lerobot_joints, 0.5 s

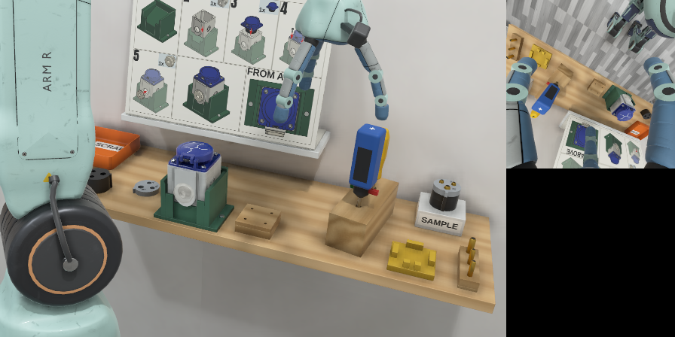R joints 46 -9 101 8 81 -137, 256 -234 324, 0 0 -100, 0 100 0, 142, tips 0 -82 147, 71 41 147, -71 41 147. Torso joints 205. Base. Camera -481 -349 591, 86 24 -46, 30 -95 6
{"j1.pos": 46.2, "j2.pos": -9.3, "j3.pos": 101.1, "j4.pos": 7.6, "j5.pos": 81.2, "j6.pos": -136.9, "grip.pos": 100, "thumb_x.pos": 0.0, "thumb_y.pos": -81.8, "thumb_z.pos": 146.7, "index_x.pos": 70.7, "index_y.pos": 40.7, "index_z.pos": 146.7, "middle_x.pos": -70.7, "middle_y.pos": 40.7, "middle_z.pos": 146.7, "t1.pos": 205.0, "forward.pos": 0.0, "left.pos": 0.0, "turn_left.pos": 0.0}

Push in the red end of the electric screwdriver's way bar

{"j1.pos": 46.1, "j2.pos": -9.2, "j3.pos": 100.9, "j4.pos": 7.5, "j5.pos": 81.2, "j6.pos": -136.8, "grip.pos": 100, "thumb_x.pos": 0.0, "thumb_y.pos": -81.8, "thumb_z.pos": 146.7, "index_x.pos": 70.7, "index_y.pos": 40.7, "index_z.pos": 146.8, "middle_x.pos": -70.7, "middle_y.pos": 40.7, "middle_z.pos": 146.8, "t1.pos": 205.0, "forward.pos": 6.6, "left.pos": -6.6, "turn_left.pos": -1.0}
